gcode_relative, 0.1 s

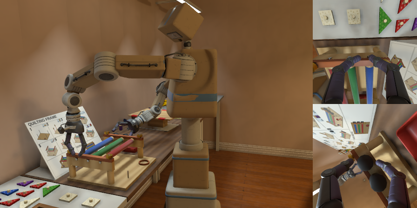R 422 -46 112, 58 76 -29, -57 12 -82, 55, tips 0 -36 146, 0 36 146. L 487 321 145, 0 0 -100, 98 -21 0, 18, tips 0 17 146, 0 -17 147. Base. Camera -51 1306 548, 17 -97 -18, -98 -17 -3

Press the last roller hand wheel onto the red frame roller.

T1 G91 G1 X0.3 Y-2.3 Z-0.4 A0.0 B0.0 C0.0 S55.3
T2 G91 G1 X-0.7 Y-0.1 Z2.2
